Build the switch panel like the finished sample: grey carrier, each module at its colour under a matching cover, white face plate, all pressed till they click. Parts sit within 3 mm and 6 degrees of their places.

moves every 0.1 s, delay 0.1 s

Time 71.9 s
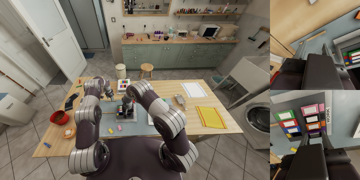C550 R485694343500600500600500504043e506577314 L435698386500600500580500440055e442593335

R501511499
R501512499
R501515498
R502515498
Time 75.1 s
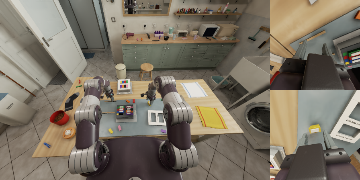C550 R537697377500600500544500410055e540586333 L435698386500600500580500440055e442593335

hold
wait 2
R501509499
R501517499500499501500
R501517499
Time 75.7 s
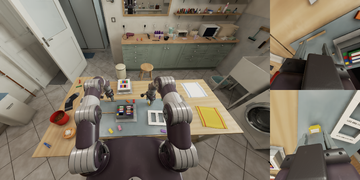C550 R537699377500600500544500410055e540587333 L435698386500600500580500440055e442593335

R501512499
R500506498
R500501499
hold
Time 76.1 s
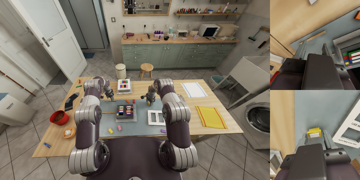C550 R537705377500600500545500411055e540592334 L435698386500600500580500440055e442593335

hold
hold
R500499499500500500477
hold
hold
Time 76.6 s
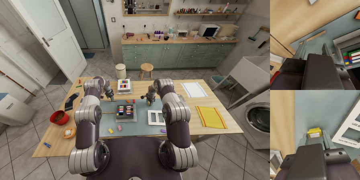C550 R537705377500600500545500411044e540592334 L435698386500600500580500440055e442593335

hold
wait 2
R500493499500499500500
R500483499500496500500
R494470496500492500500
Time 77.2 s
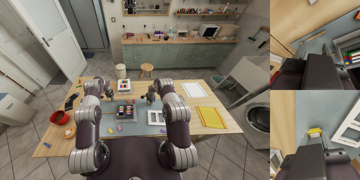C550 R537702377500600500546500411043e540591334 L435698386500600500580500440055e442593335

R484459490500486500500
R469461483500480500500
R454474475500476500500
R444487471499473500500
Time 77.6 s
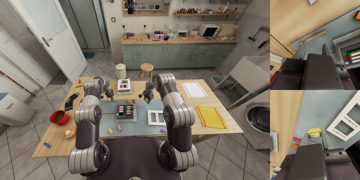C550 R527687373500600501566501425043e536578329 L435698386500600500580500440055e442593335

R441493470499471500500
R441495469499470500500
R441495468499470500500
R441495468500471501500
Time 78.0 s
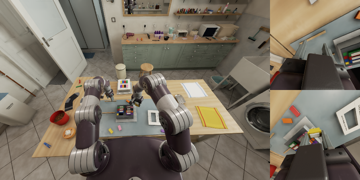C550 R502684360501600500592499461043e521572321 L435698386500600500580500440055e442593335

R441495468500473501500
R445496470499477501500
R452497474499483501500
R463500480499489501500
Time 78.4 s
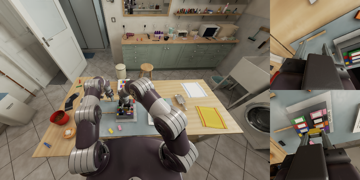C550 R478682348501600501600499497043e507572313 L435698386500600500580500440055e442593335

R475507485
R486512491500498501500
R494512496
R499508498
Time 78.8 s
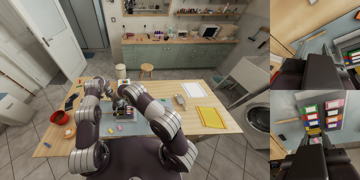C550 R468686343500600500600500505043e500576310 L435698386500600500580500440055e442593335

R501504498
hold
hold
hold
hold
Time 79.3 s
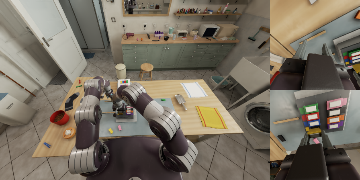C550 R467688343500600500600500505043e499577310 L435698386500600500580500440055e442593335

hold
hold
R502499500
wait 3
R502506499
R502514500
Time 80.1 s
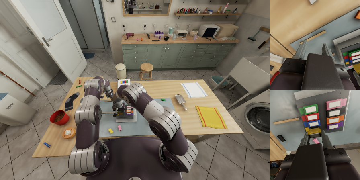C550 R468688343500600500600500505043e499577310 L435698386500600500580500440055e442593335

R502515500
R502511499
R502506498
hold
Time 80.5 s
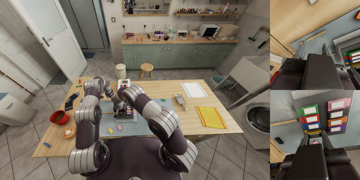C550 R468694343500600500600500505043e498581311 L435698386500600500580500440055e442593335

hold
R501505499
R501510499
R501513499
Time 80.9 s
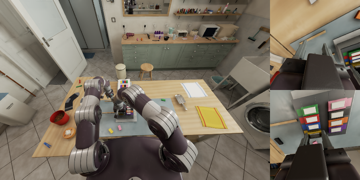C550 R468695343500600500600500505043e498582312 L435698386500600500580500440055e442593335

R502513499
R502516498
R503517498
R502508498
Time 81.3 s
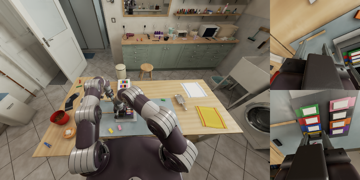C549 R467698344499600501600501505043e497585314 L435698387500600500580500440055e442593336

R502501499
R502500499
hold
hold
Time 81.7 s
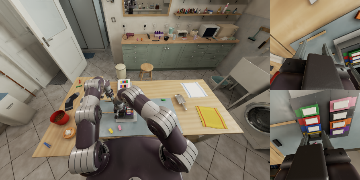C550 R468697343499600500600501505043e497584312 L435698387500600500580500440055e442593335

hold
R502500499500500499512
hold
hold
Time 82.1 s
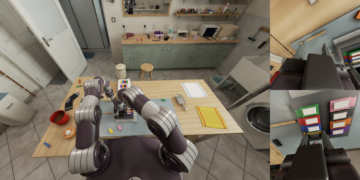C550 R468698343500600500600500505043e497585313 L435698386500600500580500440055e442593335

hold
R500497499
R500487499500501501500 L505498499
R503477498 L509498499
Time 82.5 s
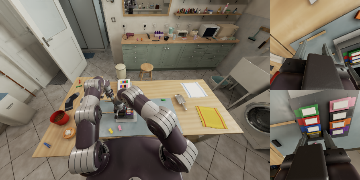C550 R468698343500600500600500505055e497585312 L435698386500600500580500440055e442593335

R519475495500503500500 L513498499
R536478491500506500500 L517497499
R552488486500508500500 L521496500
R562498483500510499500 L525496500
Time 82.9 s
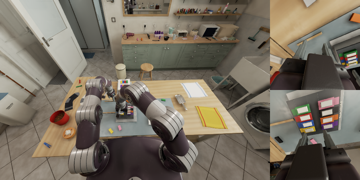C550 R476688341499600500600501499055e503574310 L440697386500600500580500440055e446592335

R566503482500511499500 L529496500
R566503482500511499500 L530496500
R566503482500512499500 L531496500
R566503482500513499500 L532496500
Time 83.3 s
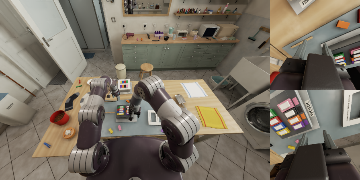C550 R503688334499600501599501484055e517566310 L452696387500600500580500440055e452591335

R567503482499514499500 L533496500
R567503481499514499500 L533496500
R567503481500513499500e547500498 L532496500e510502501
R567503481500512499500 L530496499e517502499
